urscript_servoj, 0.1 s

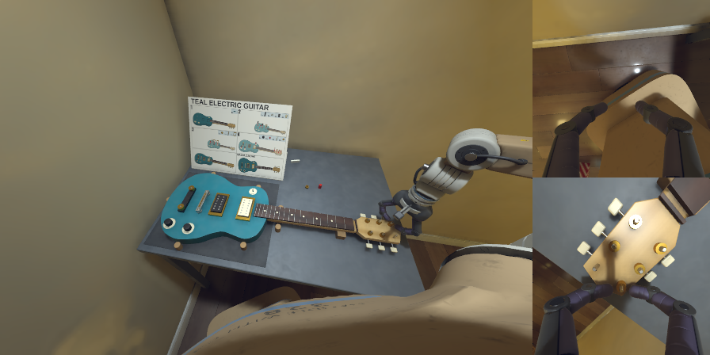R joints 86 94 -106 119 -71 -10 104, 206 -503 810, -1 0 -100, 98 17 -1, 20, tips 0 -19 130, 0 18 130. L joints 16 27 -120 51 0 -20 -97, 50 330 431, 0 0 -100, 84 -54 0, 40, tips 0 28 146, 0 -28 147. Torso joints 480. Base. Head -20 49. Camera 93 -28 1347, 62 -23 -75, -34 -94 0
servoj([1.5084, 1.6336, -1.8543, 2.0783, -1.2466, -0.1733, 1.8134]) # right
rq_move(215) # right
set_thumb([0.000, -0.019, 0.130]) # right
set_index([0.000, 0.018, 0.130]) # right
servoj([0.2759, 0.4749, -2.0858, 0.8882, 0.0063, -0.3555, -1.6916]) # left
rq_move(175) # left
set_thumb([0.000, 0.028, 0.146]) # left
set_index([0.000, -0.028, 0.147]) # left
set_torso([0.480])
set_base([0.000, 0.000, 0.0000])
set_head([-0.3508, 0.8489])

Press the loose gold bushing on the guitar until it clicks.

servoj([1.4871, 1.6215, -1.8733, 2.0620, -1.2081, -0.1858, 1.8033]) # right
rq_move(213) # right
set_index([0.000, 0.018, 0.131]) # right
rq_move(174) # left
set_index([0.000, -0.028, 0.146]) # left
